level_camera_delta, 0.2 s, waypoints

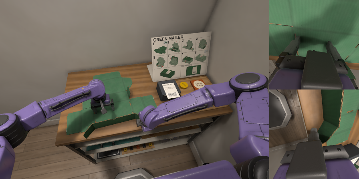R 41 674 286, -13 96 27, -24 -29 93, 0. L -183 682 380, 0 100 1, 98 0 20, 93. Base. Head -12 52. Camera 1477, 0 79 62, 100 0 0

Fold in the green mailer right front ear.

R510501522499500501500 L499512498499501500501 B500500500
